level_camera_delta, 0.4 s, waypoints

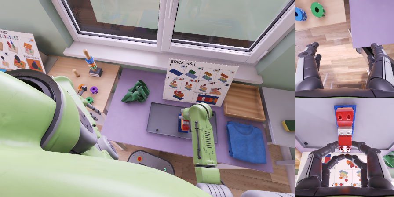R 242 781 295, 6 95 32, -99 3 12, 26, tips 18 -20 147, 18 22 146, -18 7 142, -18 -6 142. L -343 695 284, 0 100 0, 94 0 -35, 126, tips 18 74 147, 18 -74 147, -18 -74 147, -18 74 147. Base. Camera 892, 0 88 47, 100 0 0

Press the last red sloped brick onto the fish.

R501506499505500503485t500516494i498478492m500494497r500506497 L500500501500500500500 B500500500
